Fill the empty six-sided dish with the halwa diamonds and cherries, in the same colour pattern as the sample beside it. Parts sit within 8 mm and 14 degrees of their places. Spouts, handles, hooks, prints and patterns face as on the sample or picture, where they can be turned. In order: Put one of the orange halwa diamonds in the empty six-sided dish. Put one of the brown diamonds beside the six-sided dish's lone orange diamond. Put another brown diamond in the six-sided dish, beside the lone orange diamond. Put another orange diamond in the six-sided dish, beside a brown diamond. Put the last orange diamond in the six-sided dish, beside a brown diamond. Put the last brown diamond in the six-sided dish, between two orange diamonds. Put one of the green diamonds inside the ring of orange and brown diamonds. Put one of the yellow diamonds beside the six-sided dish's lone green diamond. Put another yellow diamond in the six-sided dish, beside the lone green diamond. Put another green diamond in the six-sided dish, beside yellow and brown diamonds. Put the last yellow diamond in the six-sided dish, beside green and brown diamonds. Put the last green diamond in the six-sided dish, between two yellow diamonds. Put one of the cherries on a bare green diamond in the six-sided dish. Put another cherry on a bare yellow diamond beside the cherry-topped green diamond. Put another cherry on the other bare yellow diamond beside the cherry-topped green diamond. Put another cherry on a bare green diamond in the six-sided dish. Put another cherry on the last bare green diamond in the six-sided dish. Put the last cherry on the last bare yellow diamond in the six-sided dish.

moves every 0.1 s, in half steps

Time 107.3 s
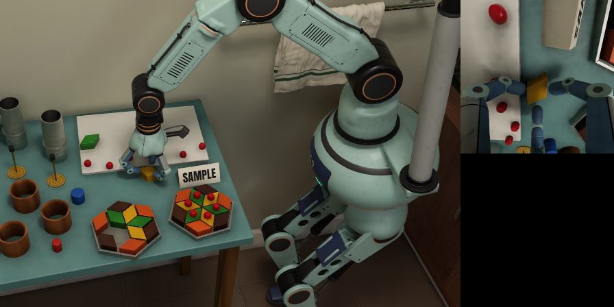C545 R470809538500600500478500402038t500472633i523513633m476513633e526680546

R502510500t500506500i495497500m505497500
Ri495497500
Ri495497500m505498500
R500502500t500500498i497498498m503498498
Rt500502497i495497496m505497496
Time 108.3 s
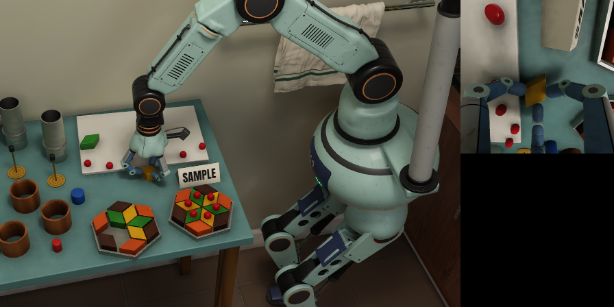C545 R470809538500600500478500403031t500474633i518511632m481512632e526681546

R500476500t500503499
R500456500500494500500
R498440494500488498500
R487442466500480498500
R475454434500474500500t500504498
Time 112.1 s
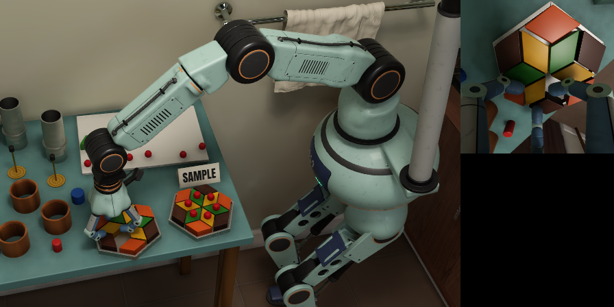C545 R453807489500600500536500407041t500470633i524514632m476514632e520702523

R500498500t500499499i504502500m497502500
R500488500
R500474502500498500500t500499500
R496460518500494500500
R487454538500492500500
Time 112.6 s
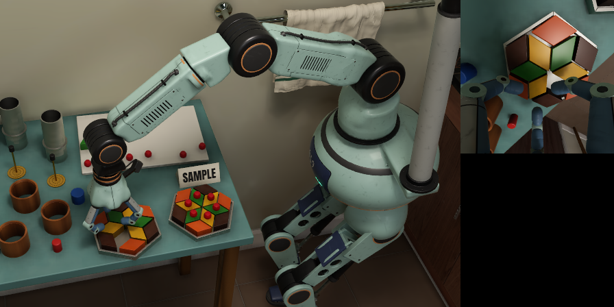C545 R452801492500600500538500408046t500469632i527515632m473515632e521699524

R479464566500488500500
R473482588500484500500
R468492599500482500500
R466496601500482500500
R468500597502484500500
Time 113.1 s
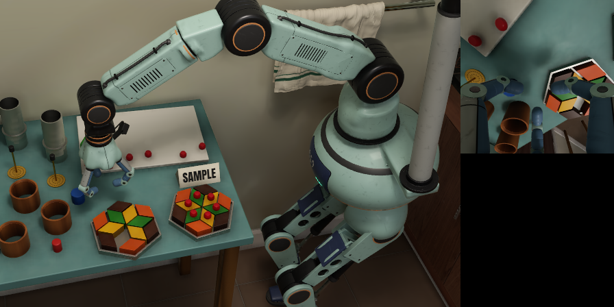C545 R445797516500600499552499415046t500469633i527515632m473515632e519695536

R468500599502484500500
R468500601500482500500
R468500601500482500500
R468502599502482502500
R468502599502482502500
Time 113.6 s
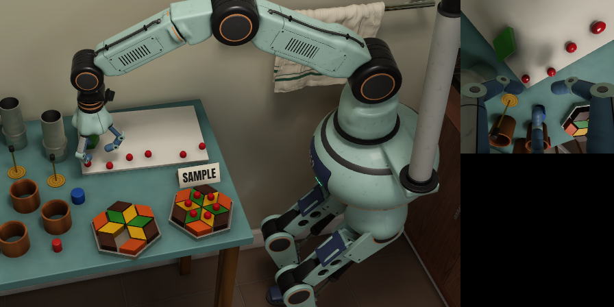C545 R436797544500600500566500425046t500469633i527515632m473515632e515698549

R470506592500482500500
R475514582500484500500
R479526564502486500500
R487534540502488500500
R494532520500492502500
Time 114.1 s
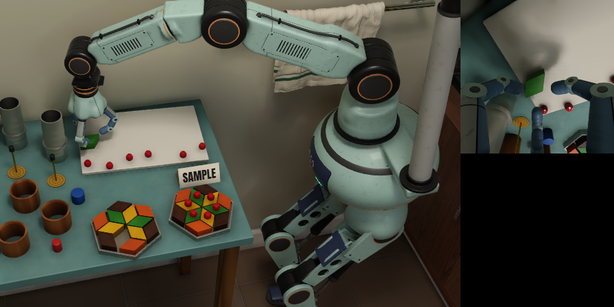C545 R431803561500600500575500434046t500469633i527515632m473515632e511707558

R498524506500496502500
R502514500
hold
hold
hold
R498504500
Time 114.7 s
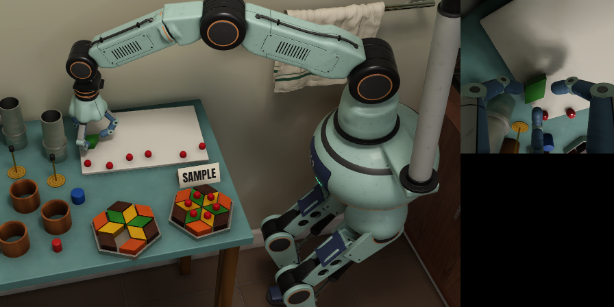C545 R431805561500600500576500435046t500469633i527515632m473515632e510708559

R498508500
R500508500
R500506500
R500504500
hold
